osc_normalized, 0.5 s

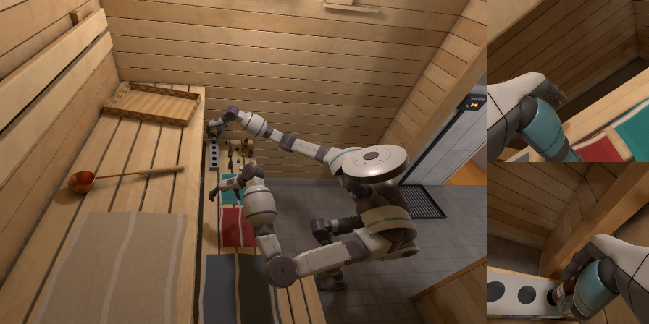R 906 -720 93, 1 -1 -100, 95 -30 1, 23, tips 22 35 153, 30 79 154, 6 77 154. L 814 -105 167, 0 0 -100, -100 0 0, 119, tips 22 14 152, 30 -130 154, 6 -130 154. Base. Camera 867 707 1230, -10 -71 -69, -99 4 11

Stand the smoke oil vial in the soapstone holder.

[0.009, 0.023, -0.034, 0.000, 0.000, 0.000, 0.86, 0.000, 0.000, 0.000, 0.000, 0.000, 0.000, 0.000, 0.000, 0.000, 0.000, 0.000, 0.000, 0.000, 0.000, 0.000, -1.00, 0.000, 0.000, 0.000, 0.000, 0.000, 0.000, 0.000, 0.000, 0.000, 0.000, 0.000, 0.000]
